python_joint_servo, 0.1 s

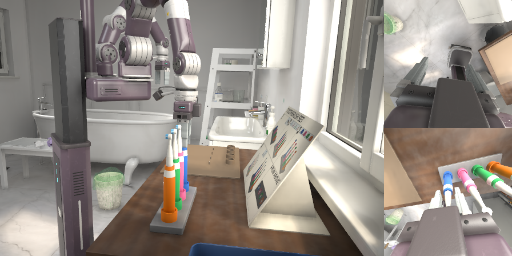R joints 88 16 49 94 -1 21 -43, 71 -517 174, -1 2 -100, -69 -72 -1, 33. L joints 14 24 4 110 0 42 -14, 424 281 319, 0 0 -100, 0 -100 0, 94. Torso joints 830. Base. Camera -372 -1203 370, 56 81 -19, 83 -56 3
right.servo_j([1.536, 0.288, 0.856, 1.644, -0.012, 0.368, -0.758])
right.gripper.move(0.033)
left.servo_j([0.252, 0.416, 0.077, 1.924, 0.000, 0.725, -0.252])
left.gripper.move(0.094)
torso.move(0.830)
base.move(0.000, 0.000, 0.000)

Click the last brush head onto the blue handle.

right.servo_j([1.537, 0.287, 0.857, 1.644, -0.008, 0.366, -0.763])
right.gripper.move(0.046)
left.servo_j([0.252, 0.417, 0.077, 1.924, 0.000, 0.724, -0.252])
